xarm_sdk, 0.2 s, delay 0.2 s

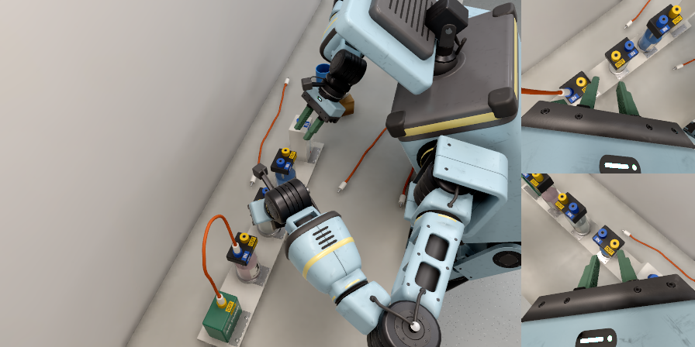R 425 51 230, 47 40 -78, 76 -63 14, 33. L 436 331 229, 42 -35 -84, -77 -62 -13, 33. Base. Camera 149 879 1103, 30 -57 -76, -94 -33 -12
right.set_servo_cartesian([424.8, 51.2, 230.3, 169.9, -37.2, 56.5])
right.set_gripper_position(252)
left.set_servo_cartesian([435.7, 331.4, 229.3, -171.2, -32.3, -56.1])
left.set_gripper_position(251)
base.move(0.0, 0.0, 0.0)

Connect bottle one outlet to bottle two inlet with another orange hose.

right.set_servo_cartesian([424.4, 52.5, 230.4, 169.8, -37.1, 56.5])
left.set_servo_cartesian([435.3, 332.8, 229.0, -171.3, -32.4, -56.0])
base.move(-2.6, -30.5, -0.2)
